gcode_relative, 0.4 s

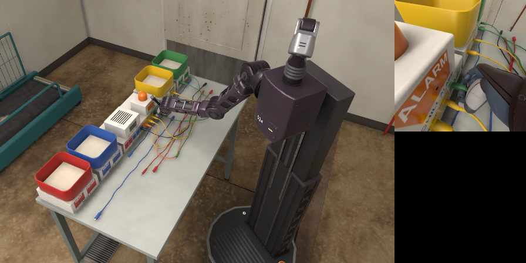R 284 -637 28, 48 -30 -82, -78 -58 -25, 0, tips 10 33 88, 15 52 92, 5 38 53, -8 36 47, -18 35 43. Base. Camera 791 651 1262, -36 -61 -70, -88 48 4

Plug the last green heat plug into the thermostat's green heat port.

G91 G1 X-7.3 Y3.9 Z-1.7
M100 (thumb) -0.4 -2.9 2.9
M100 (index) -0.9 2.7 4.5
M100 (base) 0.3 -0.2 0.1
